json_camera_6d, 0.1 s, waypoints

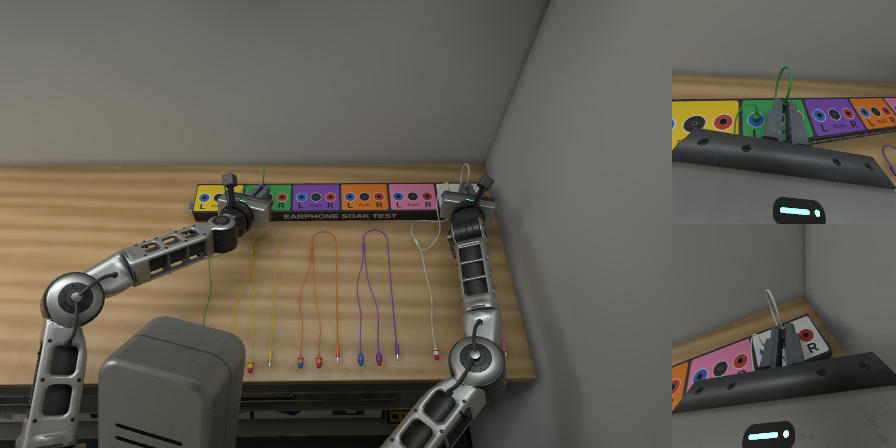R 310 -83 1138, 20 -49 85, 98 17 -14, 7. L -173 -80 1130, 27 -48 83, 96 22 -18, 7. Base. Camera 977, 1 -57 -82
{"right": {"position": [0.310, -0.083, 1.138], "rotation": [0.073, -0.856, -0.512, 0.977, 0.165, -0.138], "gripper": 0.007}, "left": {"position": [-0.173, -0.080, 1.130], "rotation": [0.102, -0.847, -0.522, 0.958, 0.224, -0.177], "gripper": 0.007}, "base": [0.000, 0.000, 0.000]}

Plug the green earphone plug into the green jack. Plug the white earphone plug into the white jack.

{"right": {"position": [0.309, -0.080, 1.153], "rotation": [0.093, -0.836, -0.541, 0.972, 0.195, -0.134], "gripper": 0.000}, "left": {"position": [-0.173, -0.077, 1.145], "rotation": [0.127, -0.826, -0.549, 0.950, 0.260, -0.172], "gripper": 0.000}, "base": [0.000, 0.000, 0.000]}
